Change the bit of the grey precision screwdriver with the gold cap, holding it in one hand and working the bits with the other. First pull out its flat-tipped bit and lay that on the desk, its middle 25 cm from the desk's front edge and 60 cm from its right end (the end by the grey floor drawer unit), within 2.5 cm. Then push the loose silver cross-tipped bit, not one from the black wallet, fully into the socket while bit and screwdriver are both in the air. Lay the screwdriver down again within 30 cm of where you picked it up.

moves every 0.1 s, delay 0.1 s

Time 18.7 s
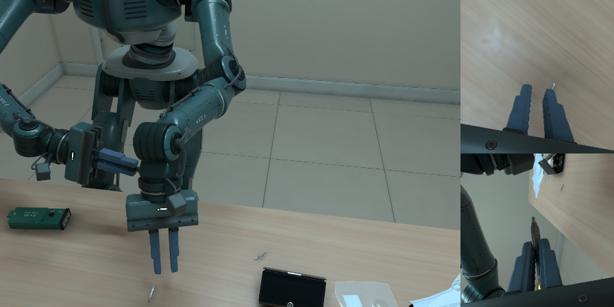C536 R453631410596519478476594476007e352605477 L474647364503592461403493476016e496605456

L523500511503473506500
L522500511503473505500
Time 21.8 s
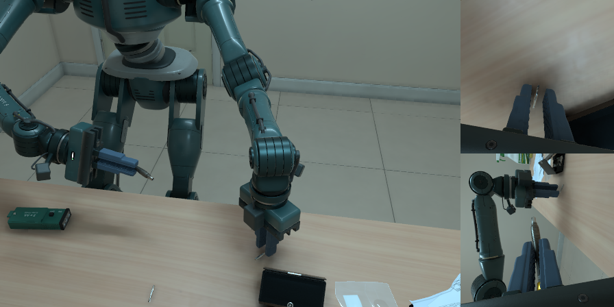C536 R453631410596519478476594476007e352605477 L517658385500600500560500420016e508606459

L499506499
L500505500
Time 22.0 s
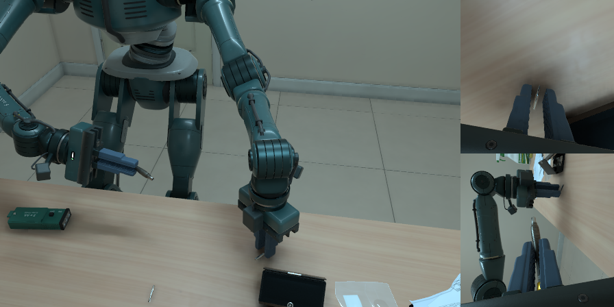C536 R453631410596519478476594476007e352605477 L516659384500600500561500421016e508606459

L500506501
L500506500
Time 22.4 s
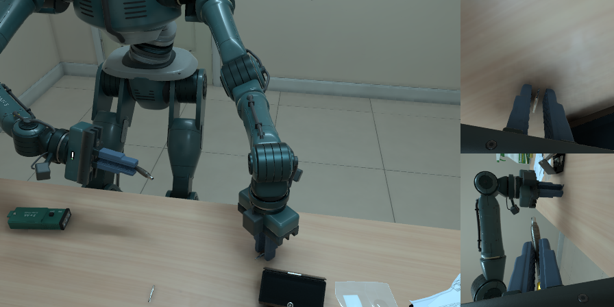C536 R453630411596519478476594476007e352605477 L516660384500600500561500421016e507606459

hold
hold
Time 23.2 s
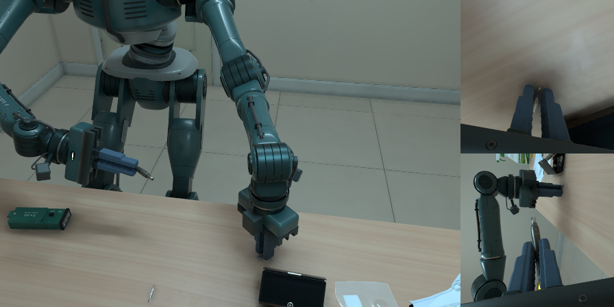C536 R453631410596519478476594476007e352605477 L516660384500600500561500421006e507606459

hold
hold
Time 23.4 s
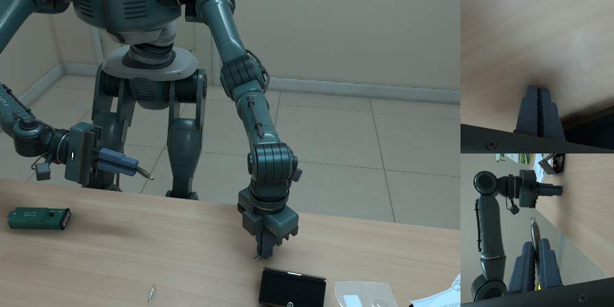C536 R453631410596519478476594476007e352605477 L516660384500600500561500421003e507606459

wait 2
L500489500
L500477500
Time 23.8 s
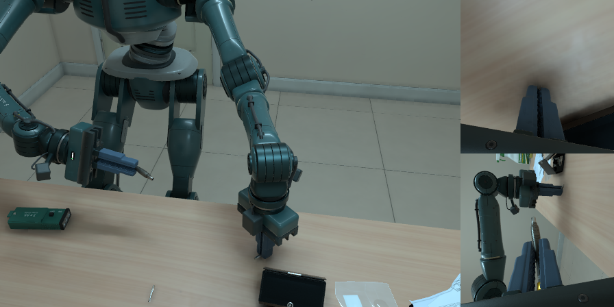C536 R453631410596519478476594476007e352605477 L516660384500600501561500421003e507606459

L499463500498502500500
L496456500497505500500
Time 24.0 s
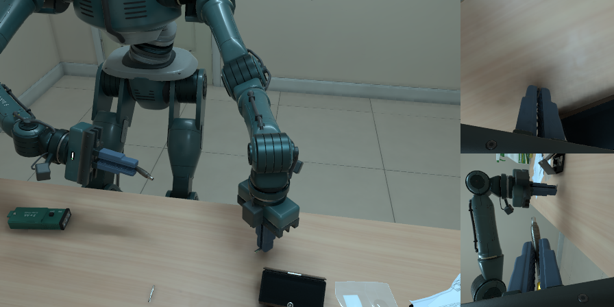C536 R453631410596519478476594476007e352605477 L516654384500600500561500421004e508606459

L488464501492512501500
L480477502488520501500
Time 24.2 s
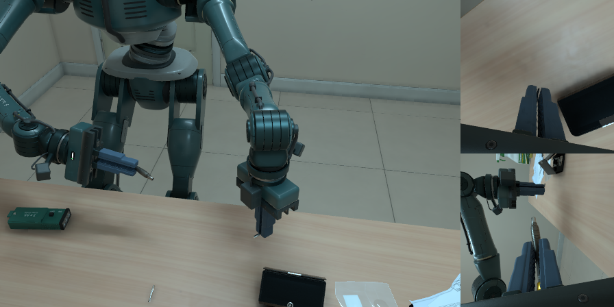C536 R453631410596519478476594476007e352605477 L515644384500600496556496417005e510606460

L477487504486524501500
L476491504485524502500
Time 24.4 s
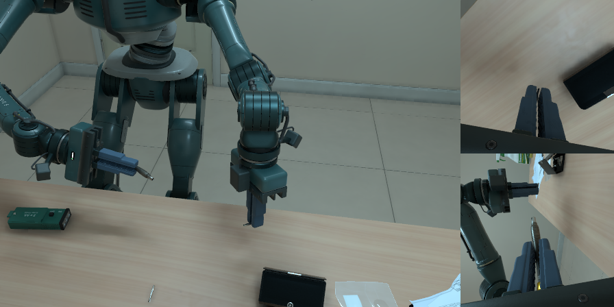C536 R453631410596519478476594476007e352605477 L510640385498599486542488410005e511611463

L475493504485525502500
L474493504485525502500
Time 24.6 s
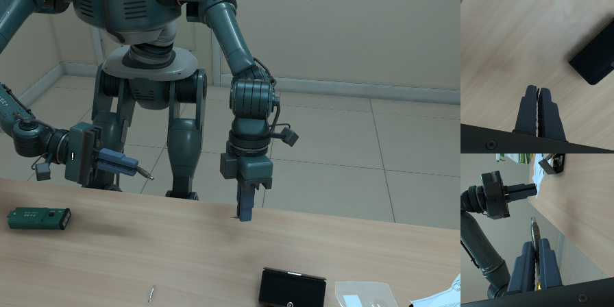C536 R453631411596519478476594476007e352605477 L505638386493597475525477406005e513616467

L474492504485524502500e509515517
L475492504485524501500
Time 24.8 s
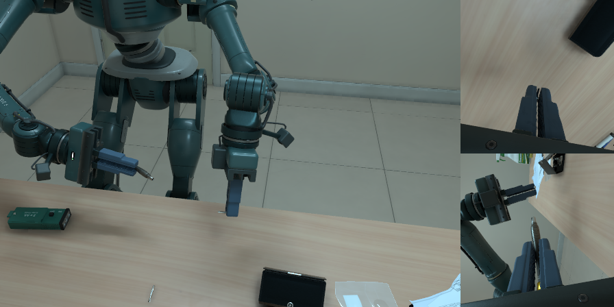C536 R453631410596519478476594476007e352605477 L499636387487593466508467406004e515620471

L474492505485525501500
L474492505485524502500
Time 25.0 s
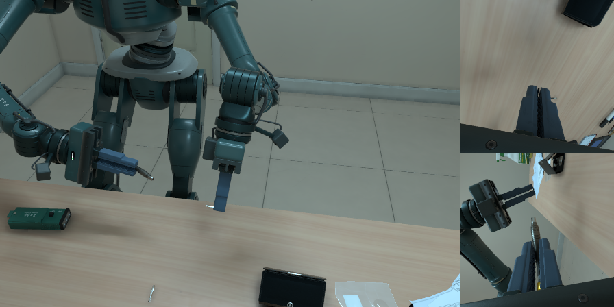C536 R453631410596519478476594476007e352605477 L494634389480589458491456411003e517623474

L474492506485525502500
L473491506485525502500
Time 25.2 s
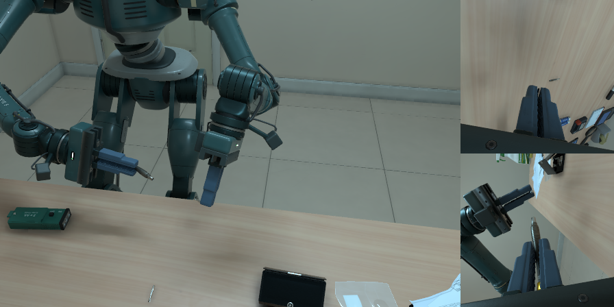C536 R453631410596519478476594476007e352605477 L488632390470583453476446420003e518626478

L470492508485524501500
L468493511486522501500
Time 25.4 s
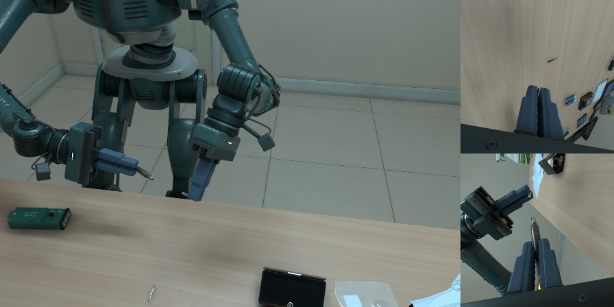C536 R453631410596519478476594476007e352605477 L482630391460577450462437432003e519627480

L472497513490515501500
L478501512495507501500
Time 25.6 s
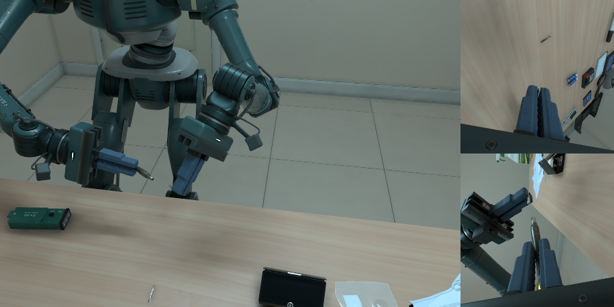C536 R453631410596519478476594476007e352605477 L475629394452572450453431445003e518630483

L483503509499503501500
L489502506
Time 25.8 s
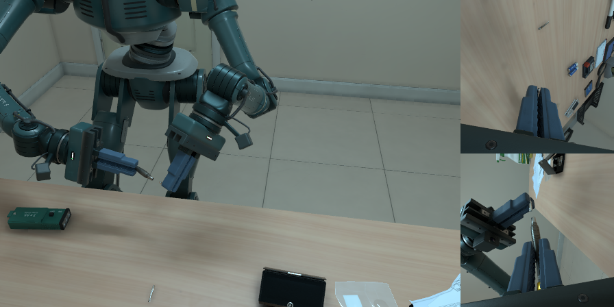C536 R453631410596519478476594476007e352605477 L470629397450570449451429449003e518631485

L495501504
hold
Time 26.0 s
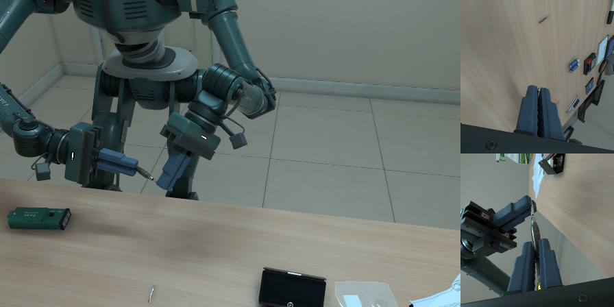C536 R453631410596519478476594476007e352605477 L469630398449570450451429449003e517632485

L500501500
hold
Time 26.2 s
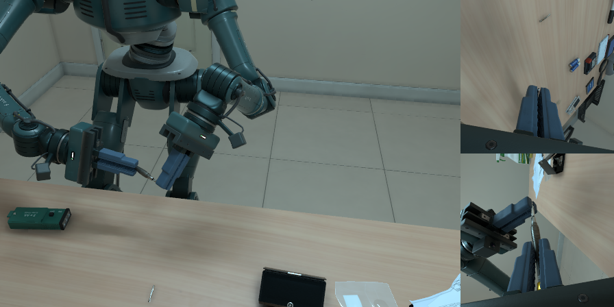C536 R453631410596519478476594476007e352605477 L468630398450570450451429449003e517632485

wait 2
L499499500
hold
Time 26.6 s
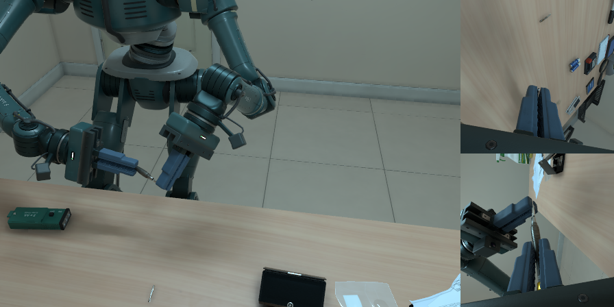C536 R453631410596519478476594476007e352605477 L468630398450570450451429449003e517632485

L498499501
L498500502
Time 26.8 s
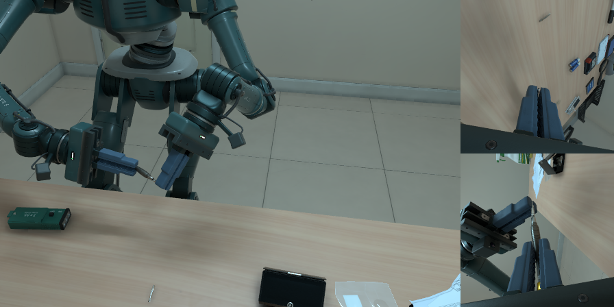C536 R453631410596519478476594476007e352605477 L468630398450570450451429449003e517632485

L498500502
L497500503
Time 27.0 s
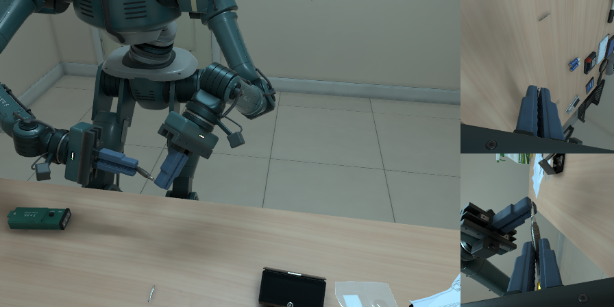C536 R453631410596519478476594476007e352605477 L468630398450571450451429449003e517633485

L496500504
L495500504
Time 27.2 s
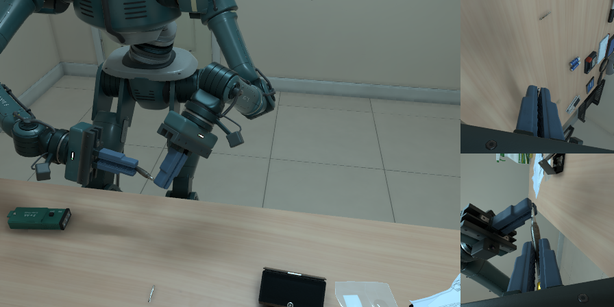C536 R453631410596519478476594476007e352605477 L467630399450571450451429449003e516633485

L495500504
L495500505
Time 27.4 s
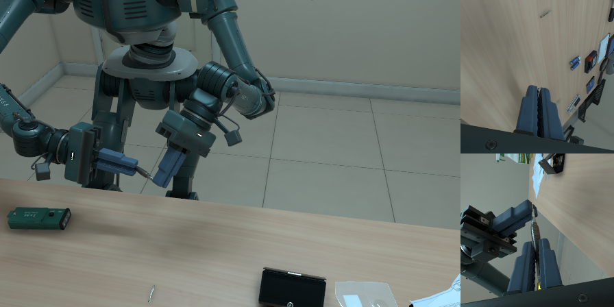C536 R453631411596519478476594476007e352605477 L467630400450571450451429449003e516633486

L496500504
hold
